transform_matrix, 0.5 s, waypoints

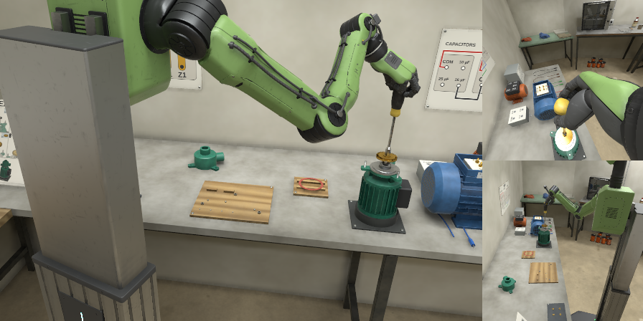R 579 -496 419, 58 -5 -81, -21 -97 -9, 27, tips 14 25 124, 24 65 125, 6 68 124, -10 44 56. Base. Camera -617 -619 767, 79 40 -46, 46 -89 2
matrix: 0.785 -0.213 0.581 0.579 -0.227 -0.973 -0.049 -0.496 0.576 -0.093 -0.812 0.419; gripper: 0.027; thumb: 0.014 0.025 0.124; index: 0.024 0.065 0.125; middle: 0.006 0.068 0.124; ring: -0.010 0.044 0.056
base: 0.000 0.000 0.000

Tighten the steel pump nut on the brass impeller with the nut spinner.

matrix: 0.976 0.207 0.066 0.585 0.197 -0.972 0.129 -0.496 0.091 -0.113 -0.989 0.419; gripper: 0.032; thumb: 0.014 0.023 0.124; index: 0.024 0.070 0.125; middle: 0.006 0.070 0.124; ring: -0.010 0.043 0.057
